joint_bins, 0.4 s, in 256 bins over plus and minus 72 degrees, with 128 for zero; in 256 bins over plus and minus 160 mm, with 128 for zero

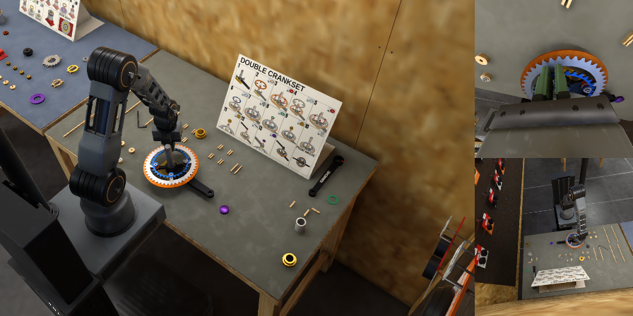R joints -11 27 128 0 25 -22, 402 69 73, 0 0 -100, 54 -84 0, 8. Torso joints 584. Base. Camera -302 -723 1273, 51 36 -78, 58 -82 0

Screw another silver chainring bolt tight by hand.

131 128 128 127 128 197 1 128 128 128 128
